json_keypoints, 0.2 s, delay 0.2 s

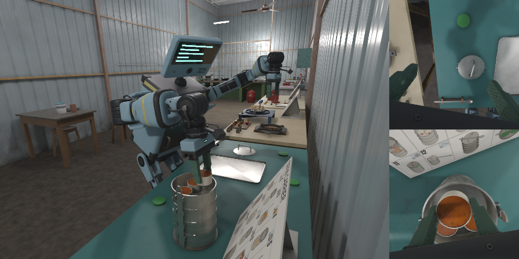R 627 -451 225, 14 2 -99, 13 -99 0, 48. L 499 390 365, -1 0 -100, 0 -100 0, 110. Base. Camera 986 -897 534, -63 72 -28, 76 65 -3
{"right": {"points": [609.9, -453.3, 343.9, 622.1, -417.5, 225.0, 631.1, -485.1, 225.2]}, "left": {"points": [499.6, 389.8, 484.8, 499.0, 325.2, 364.5, 499.0, 455.2, 365.0]}, "base": [0.0, 0.0, 0.000]}

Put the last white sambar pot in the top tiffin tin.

{"right": {"points": [609.2, -455.6, 300.4, 622.3, -423.7, 181.9, 630.0, -481.5, 181.5]}, "left": {"points": [499.6, 389.7, 484.8, 498.9, 325.2, 364.5, 498.9, 455.2, 365.0]}}
